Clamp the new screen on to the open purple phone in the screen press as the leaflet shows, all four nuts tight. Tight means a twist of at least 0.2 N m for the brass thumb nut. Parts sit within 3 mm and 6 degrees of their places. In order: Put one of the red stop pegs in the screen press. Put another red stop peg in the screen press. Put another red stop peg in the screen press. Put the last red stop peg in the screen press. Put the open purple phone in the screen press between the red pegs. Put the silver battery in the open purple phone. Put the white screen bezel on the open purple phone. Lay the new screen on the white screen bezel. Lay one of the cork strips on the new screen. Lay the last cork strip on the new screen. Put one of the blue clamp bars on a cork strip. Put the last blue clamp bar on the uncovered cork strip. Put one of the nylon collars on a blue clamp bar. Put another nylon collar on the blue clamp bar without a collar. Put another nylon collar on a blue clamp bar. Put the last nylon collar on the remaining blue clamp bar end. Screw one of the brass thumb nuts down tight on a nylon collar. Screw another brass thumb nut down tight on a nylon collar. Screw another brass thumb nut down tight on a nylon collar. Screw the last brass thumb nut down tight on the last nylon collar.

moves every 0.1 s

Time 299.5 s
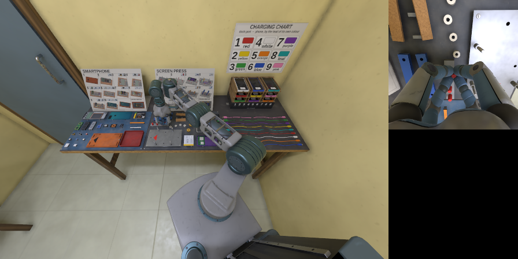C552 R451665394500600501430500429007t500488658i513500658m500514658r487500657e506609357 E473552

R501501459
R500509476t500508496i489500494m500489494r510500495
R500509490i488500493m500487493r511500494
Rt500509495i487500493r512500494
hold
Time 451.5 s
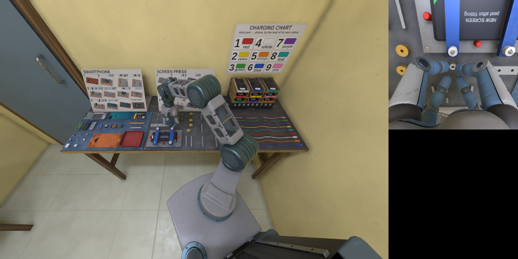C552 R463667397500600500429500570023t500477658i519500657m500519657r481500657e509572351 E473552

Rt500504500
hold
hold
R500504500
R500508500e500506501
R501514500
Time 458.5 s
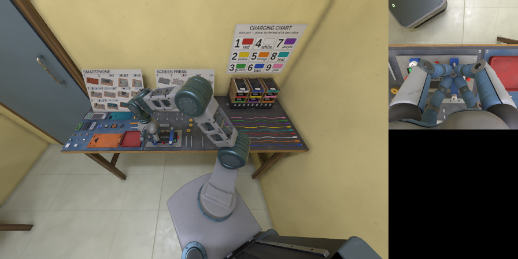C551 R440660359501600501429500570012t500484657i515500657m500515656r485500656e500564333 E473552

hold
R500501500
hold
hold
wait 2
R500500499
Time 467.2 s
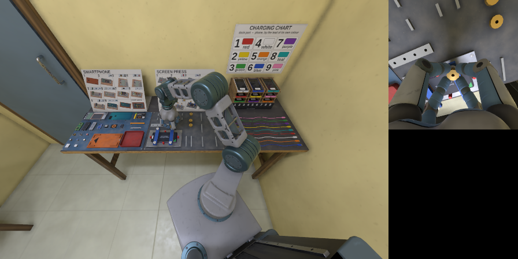C552 R464661385500600500540500409021t500480657i519500657m500520657r479500657e513565342 E473552

R500503500
R500503500
R500503500
hold
hold
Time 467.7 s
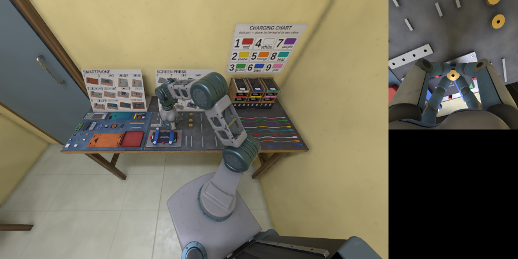C551 R464662385500600500540500409021t500480657i519500657m500520657r479500657e512565343 E473552

R500500500500522500500t500506497m500488495r512500495
R500500500500545500500t500507496i488500494m500487494r513500494
R500500500500556500500i487500493m500486493
R500500500500559500500t500509496i485500493m500485493r515500493e500500500
R500500500500560500500t500510496i483500492m500483492r517500492
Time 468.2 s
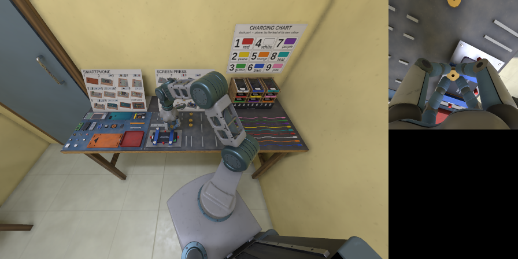C551 R464662385500600500457500410020t500481656i519500657m500520657r480500657e512564343 E473552

R500500500500560499500i483500491m499482491r518500491
R500500501500560499500e501501499
R501500500500560500500t500510495
R501500500500560500500
R501500501500560500500
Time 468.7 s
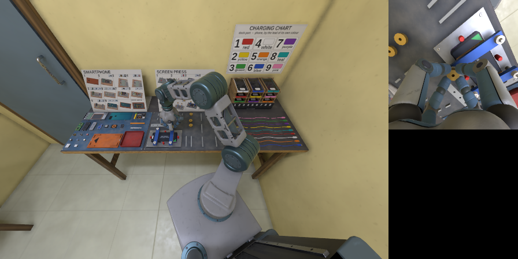C552 R464663385500600500400500497019t500481656i519500657m500520657r480500657e512565343 E473552

R501500500500560500500
R501500500500561500500
R501500500500561500500e500501500
R501500500500560500500
R501500500500560500500
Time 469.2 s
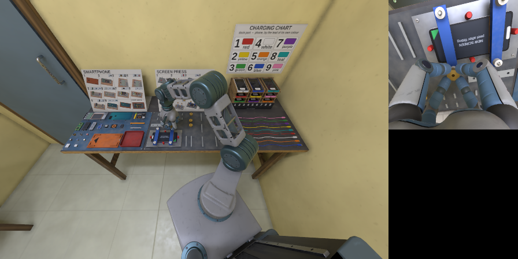C552 R463662385500600501453499588019t500481656i519500657m500520657r480500657e512564343 E473552

R501500501499560500500
R501500500499560500500
R501500500500560500500e499501501
R501500500500560500500
R501500500500560500500
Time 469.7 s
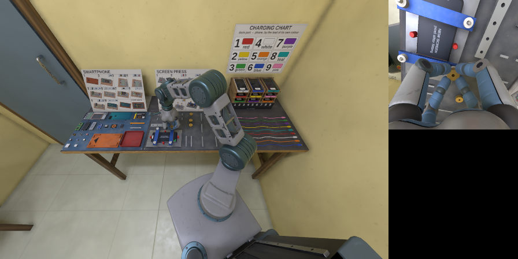C551 R463662385500600500548500588019t500481656i519500657m500520657r480500657e511563343 E473552

R501500500500560500500
R501500500500560500500e501501500
R501500500500560500500
R501500500500560500500
R501500500500561500500
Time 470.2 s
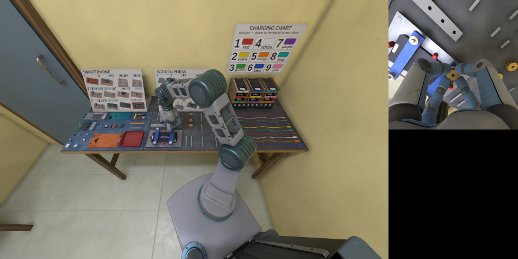C552 R464663385500600500599500485019t500481657i519500657m500519657r480500657e511563343 E473552

R501500500500556500500
R500500500500536500500
R500500500
hold
Rt500506497i488501494m500488494r511501494
Rt500504498i491500496m500491496r509500496
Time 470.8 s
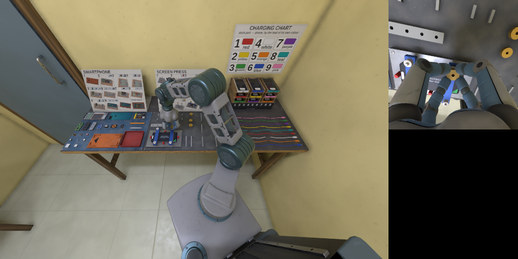C552 R463663385500600500584500445020t500481657i519500657m500520657r480500657e511562343 E473552

R500500500499499500500t500502500i497500499m500497499r503500499
R500500500499497500500t500499500i501500500m500501500r499500500
R500500500500490500500t500497500i503500500m500503500r497500500
R500500500500481500500t500496499i504500499m500504499r496500499
R500500500500465500500e503505499
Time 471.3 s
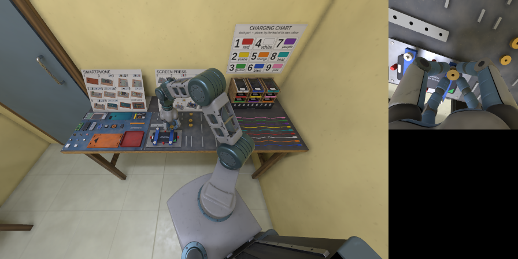C552 R464663385500600500593500464027t500477657i522500657m500523657r476500657e511562343 E473552

R500500500500452500500t500498500i504500500m500503500r498500500
R501500499500445500500t500498501
R500500500500444500500m500502501r499500501
R500500500500443500500r499500501
R500500500500443501500t500499500i501500500
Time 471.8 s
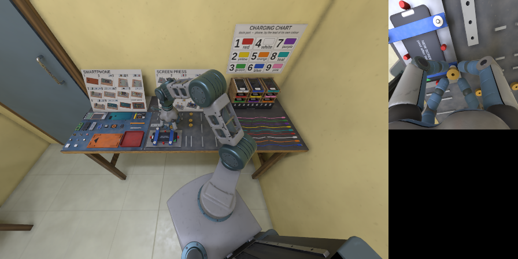C552 R464663385500600500586500552032t500475657i525500657m500526657r474500657e511563343 E473552

R500500500500444501500
R500500501500444500500
R500500500500444500500e501504500
R500500500500444500500
R501500500500444500500
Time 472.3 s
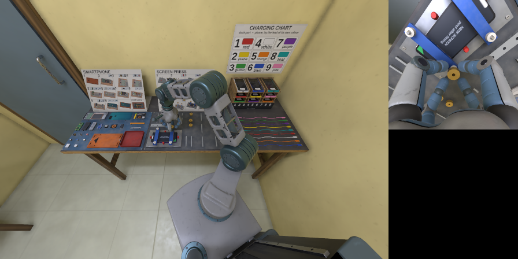C551 R464663385500600500489500599033t500474657i526500657m500526657r474500658e512564343 E473552

R500500500500443500500
R499500500500443500500
R500500500500444500500
R500500500500444500500e501504500
R500500500500444500500
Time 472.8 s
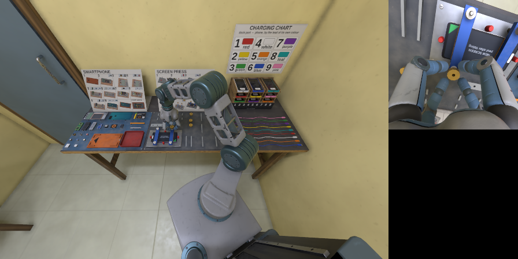C552 R464663385500600500413500550033t500474657i526500657m500526657r474500658e512564343 E473552

R500500500500444500500
R499500499500443500500
R500500499500443500500
R501499500500444500500
R500500500501444500500
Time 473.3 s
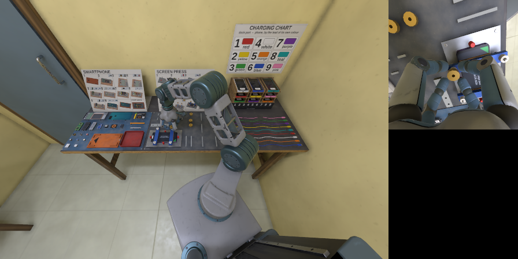C552 R464662385500600500413500450033t500474657i526500657m500526657r474500658e512564343 E473552

R499500500501444500500e500504499
R500500500500443500500
R501500500500443500500
R500500500500444500500
R499500500500444500500
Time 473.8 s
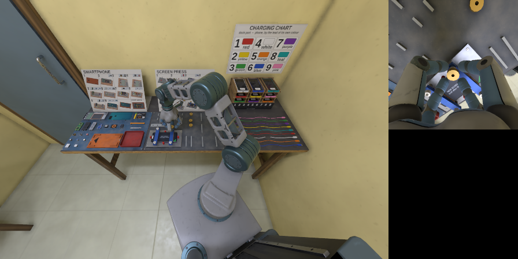C551 R464663385500600500509500400033t500474657i526500657m500526657r474500658e512565343 E473552

R500500500500444500500
R500500500500447500500e501502499
R500499500500467500500
R501500500500488500500
hold
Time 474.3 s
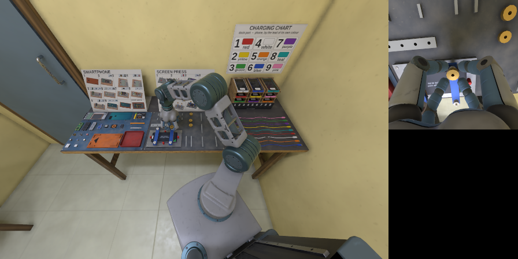C552 R464663385500600500565500424033t500474657i526500657m500526657r474500658e512566343 E473552

hold
Rt500504500i496500500m500495500r505500500
R500500500500504500500
R500500500500511500500t500504500i496500500m500495500r505500500
R500500500500519500500t500504500i496500500m500495500r506500500
R500500500500534500500t500504500i496500500m500495500r503500500
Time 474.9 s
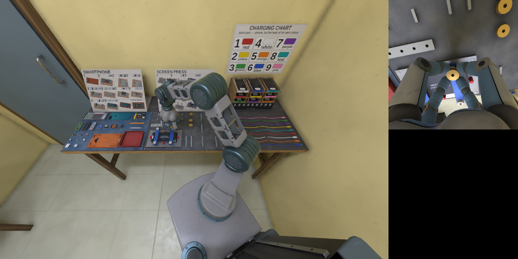C552 R464663385500600500552500415023t500478657i522500657m500521658r479500658e512566343 E473552

R500500500500548500500t500499500i496500500m500498500r500500499
R500500500500555500500t500501500i499500500m500498499r504500499e502502499
R500500500500557500500t500506498i493500497m500491496r511500496
R500500500500557500500t500511495i487500493m500484492r518500492
R500500501500557499500t500513493i482500490m500480489r521500489
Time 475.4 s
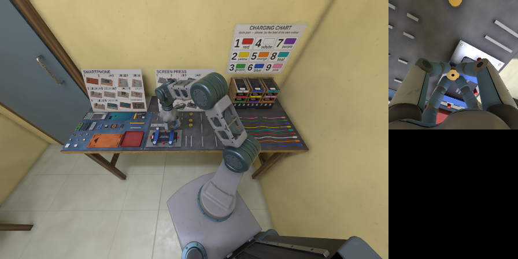C552 R464663385500600500459500409020t500480657i519500657m500519658r480500658e512565343 E473552

R501500501500556499500t500512494i483500491m500481490
R501500500500556500500
R501500500500557500500t500511495
R501500500500557500500e499501501
R501499500500557499500
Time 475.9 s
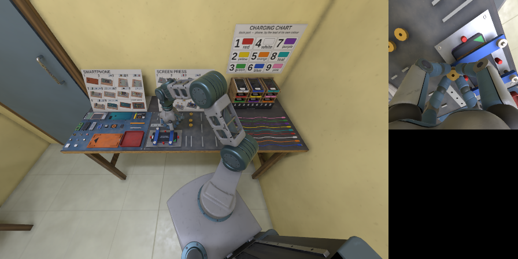C552 R463663385500600500402500478019t500481657i519500657m500519657r481500658e512564343 E473552

R501499500500556499500
R501500501500556500500
R501500500500557500500e500501501
R501500500500557500500
R501500500500557500500
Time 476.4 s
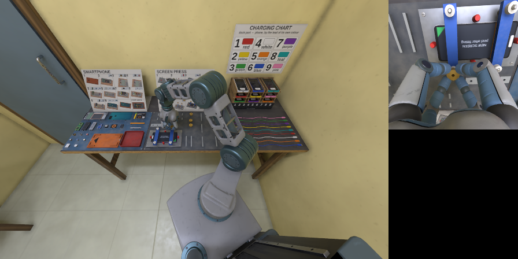C552 R463663385500600500440500580019t500481657i519500657m500519657r481500658e511564343 E473552

R501499500500557500500
R501499500500556500500e501502500
R501500500500556500500
R501500500500557500500
R501500500500557500500
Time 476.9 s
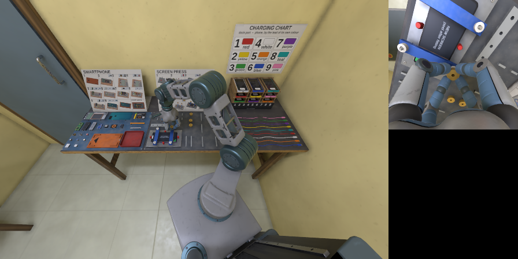C552 R463663385500600500539500592019t500481657i519500657m500519657r481500658e511564343 E473552

R501499500500556500500
R501499500500556500500
R501500500500557500500
R501500500500557500500e501499500
R501499500500556500500
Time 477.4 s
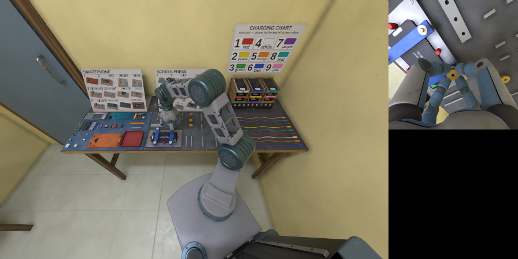C552 R464663385500600500599500513019t500481657i519500657m500519657r481500658e511563343 E473552

R501499500500556500500
R500500500500553500500e502500499
R500500500501534500500
hold
R500499500500502500500
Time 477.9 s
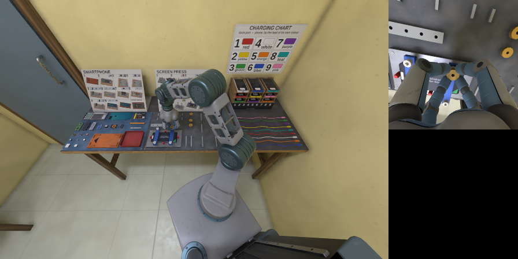C551 R464663385500600500583500445019t500481657i519500657m500519657r481500658e511563343 E473552

Rt500509496i486500493m500484492r516500492
Rt500507497i489500495m500487494r514500494
hold
Rr514500493
R500500500500499500500t500504498i494500497m500493497r507500497
R500500500500498500500t500501500i500500499m500499500r500500499
R500500500500494500500t500498500i502500500m500502500r498500500
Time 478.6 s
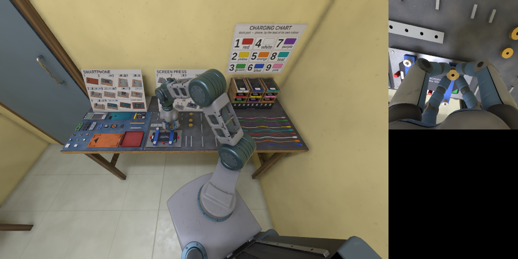C552 R464663385500600500585500447021t500479658i520500657m500520658r479500658e511563343 E473552

R500500500500487500500t500496500i504500500m500504500r496500500
R500500500500473500500t500494499i506500500m500507499r493500499
R501500500500457500500t500496500r495500499
R501500500500447500500
R500500500500444500500m500501500
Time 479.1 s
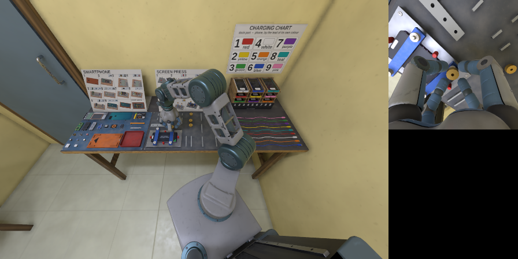C552 R464663385500600500599500512034t500474657i526500657m500527657r473500657e511563343 E473552

R500500500500444500500
R500500500500444500500e502503499
R500500500500444500500
R500500500500443500500
R499500500500443500500
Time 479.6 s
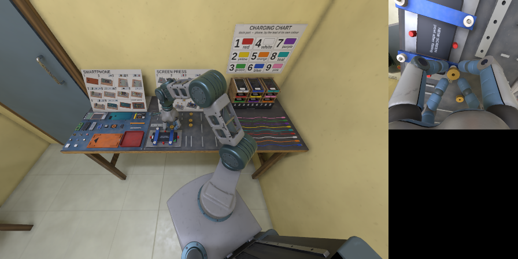C552 R464663385500600500539500592034t500474657i526500657m500527657r473500657e511564343 E473552

R500500500500444500500
R500500500499444500500e502503500
R500500500499443500500
R500500500500443500500
R500500500500444500500
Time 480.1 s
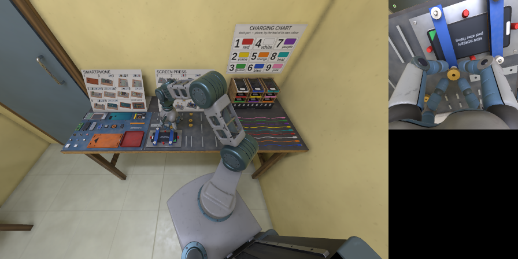C552 R464663385500600500449500586033t500474657i526500657m500527657r473500657e512564343 E473552

R500500500500444500500
R500499500500444500500
R500499500500444500500e503503498
R500500500500443500500
R501500500500443500500
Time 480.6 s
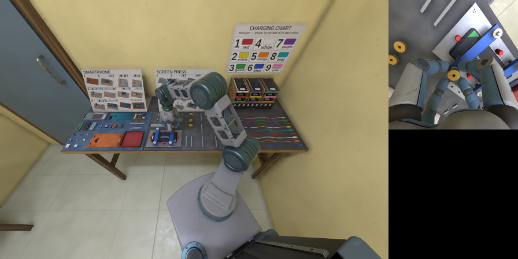C551 R464663385500600500400500500033t500474657i526500657m500527657r473500657e512565343 E473552

R499500500500444500500
R499500500500444500500
R500500500500443500500
R500500500500443500500e501503499
R500500500500444500500
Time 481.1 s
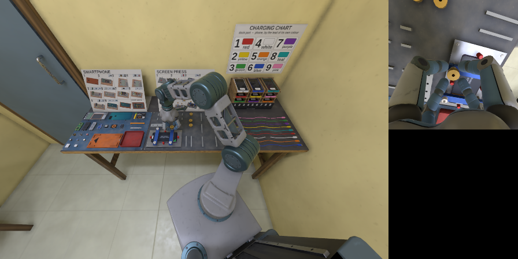C552 R464663385500600500450500413033t500474657i526500657m500527657r473500657e512565343 E473552

R501500500500444500500
R500500500500444500500
R500500500500444500500
R500500500500443501500
R500500500500456501500
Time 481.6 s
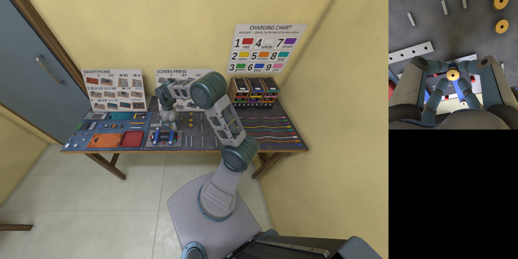C552 R464663385500600500557500418033t500474657i526500657m500527657r473500657e512565343 E473552

R500500500500478500500
hold
hold
hold
R500500500500501500500t500505500i496500500m500495500r504500500
R500500500500504500500
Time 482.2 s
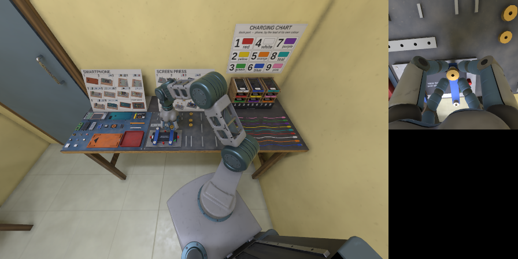C552 R464663385500600500565500424032t500475657i526500657m500526657r474500657e512565343 E473552

R500500500500510500500t500505500m500495500r504500500e502502499
R500500500500519500500t500505500i496500500m500495500r505500500
R501500500500535500500t500505500m500495500
R500500500500548500500t500500499i496500501m500495500r505500500
R500500500500555500500t500499500i496500501m500500499r499500500
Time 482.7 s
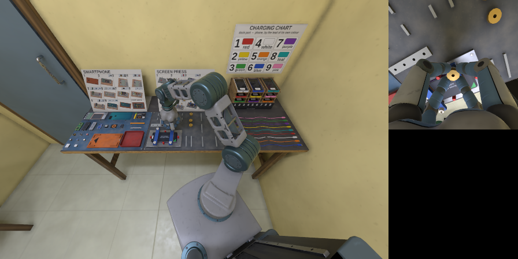C552 R464663385500600500531500405021t500480658i521500657m500520658r479500658e512565343 E473552

R500500500500557500500i496500500e502502499
R500500500500557499500t500506498i495500497m500492497r507500497
R500500500500556499500t500511495i488500493m500484493r515500493
R499500500500556500500t500514494i483500490m500478490r521500490
R500500500501557500500
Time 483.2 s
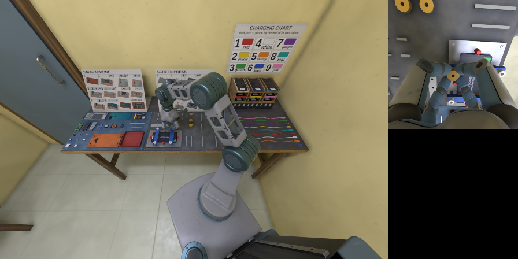C552 R464663385500600500426500432019t500481657i518500657m500519658r480500657e512565343 E473552

R500499500500557500500t500512494
R500499501500557500500e501502500
R500500501500556500500
R500499501500557500500
R500499501500557500500
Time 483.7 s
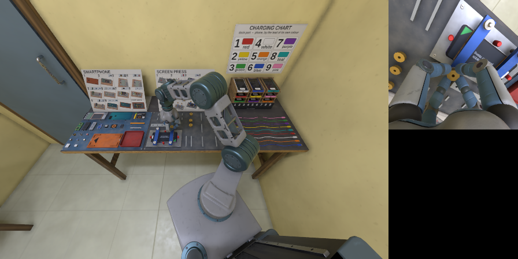C551 R464663385500600500404500530019t500482657i518500657m500519658r480500657e512565343 E473552

R501499501500557500500
R501499501500557500500
R501500501500557500500
R501500501500557500500e500502501
R501499501500556500500m501479489r518500491
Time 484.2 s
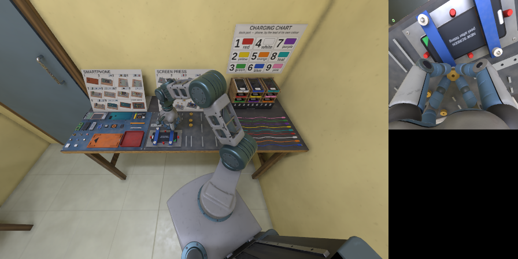C551 R463663385500600500478500597019t500481657i518500657m500519658r480500657e511564343 E473552

R501499501500556500500
R501500501500557500500
R502500500500557500500
R502499500500557500500
R502499500500557500500i484500492m501479489e501501500
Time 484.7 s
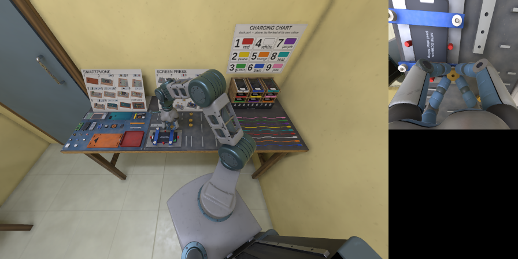C552 R463663385500600500573500569019t500481657i518500657m500519658r480500657e511563343 E473552

R502500500500557500500m501479489
R502499500500557500500m501479489
R501499500500557500500m502479489
R501500500500556500500m502479489
R501500499500553500500m502479489e501501500
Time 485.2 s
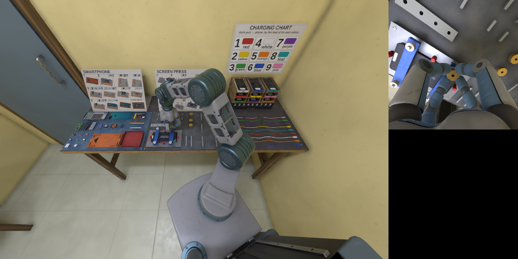C552 R463663385500600500596500472019t500481657i518500657m500519658r480500657e510562343 E473552

R501499499500534500500i485500492m502479488
Rm502479488
Rm502479488
Rm502479488
Rt500509496i488500494m502484492r514500493
R501499499500499500500t500503499i496500498m501495498r505500498
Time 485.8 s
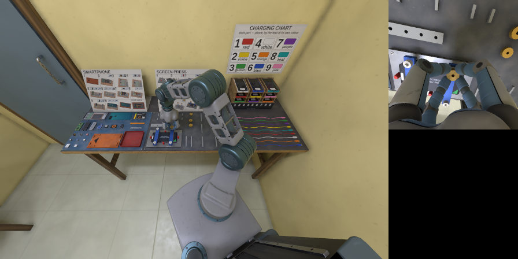C552 R464663385500600500583500445019t500481657i518500657m500519658r480500657e511563343 E473552

R501499499500496500500t500499500i501500500m500501500r499500500
R501500499500489500500t500497500i503500500m500503500r497500500
R500500500499481500500t500495500i505500500m500505500r495500500
R500500500500466500500t500494500i507500500m500507500r494500500
R500500500500451500500i505500500m500505500r496500500
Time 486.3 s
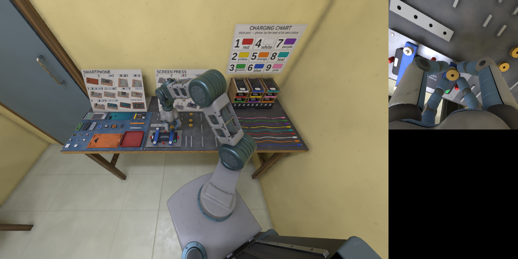C552 R464663385500600500598500481032t500474658i525500657m500525658r474500658e511563343 E473552

R500500499500444500500t500498500r499500500
R499500500500443500500
R500500500500444500500e502504499
R500499500500444500500
R500499500500443500500
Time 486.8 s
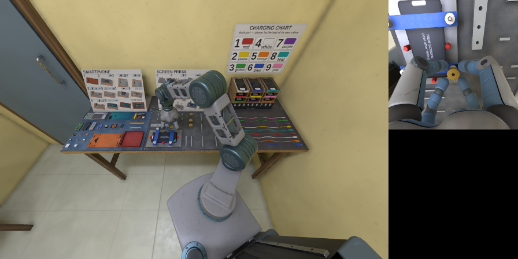C552 R464663385500600500574500568034t500473658i526500657m500527658r474500658e511564343 E473552

R499500500500443500500
R500501500500444500500
R501500501500444500500
R500500501500444500500
R500500500499443500500e501503501
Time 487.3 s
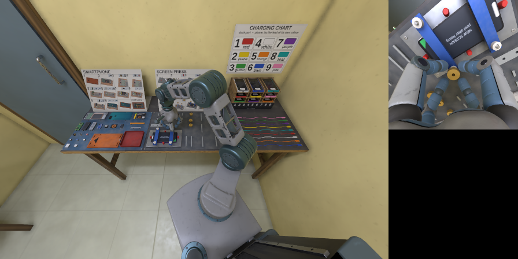C552 R464663385500600500469500595034t500473658i526500657m500527658r474500658e511564343 E473552

R500500500499443500500
R500500500500444500500
R499500500500444500500
R500500499500444500500
R501500500500443500500e502503499
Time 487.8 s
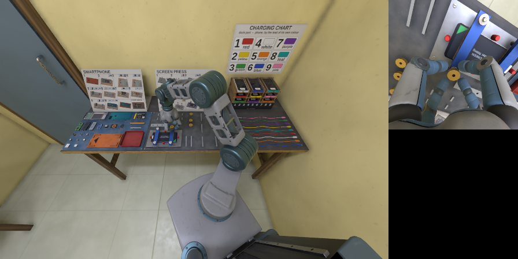C552 R464663385500600500405500531034t500473658i526500657m500527658r474500658e511564343 E473552

R500499500500443500500
R500499500500444500500
R499500500500444500500
R500501500500444500500
R500500500500443500500e502502498
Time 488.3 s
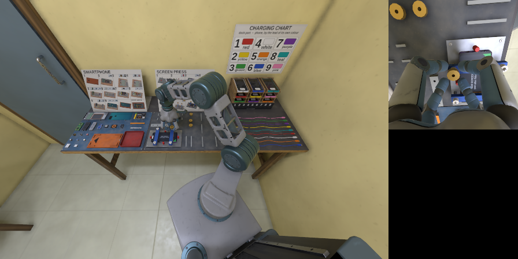C552 R464663385500600500433500426034t500473658i526500657m500527658r474500658e512565343 E473552

R500500500500443500500
R500500500500444501500
R500500500500444501500
R500500500500443500500
R500500500500443500500
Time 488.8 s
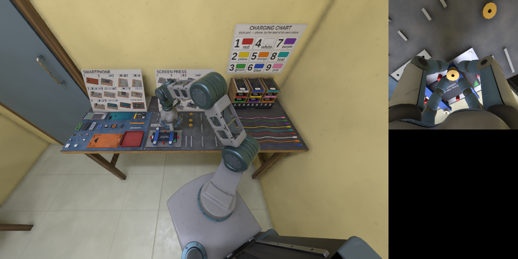C552 R463663385500600500531500405034t500473658i526500657m500527658r474500658e512565343 E473552

R500500500500448500500e501502499
R501500500500467500500
hold
R499500500500498500500
hold
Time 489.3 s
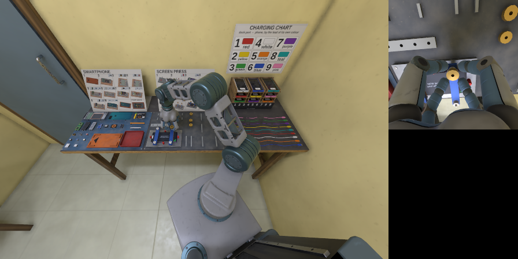C552 R464663385500600500565500424034t500473658i526500657m500527658r474500658e512566343 E473552

Rt500506500i496500500m500494500r505500500
R500499500500501500500
R500499500500504500500t500506500i496500500m500494500r505500500
R500500500500510500500t500506500i495500500m500494500r505500500
R501500500500519500500t500501499m500499499r501500499
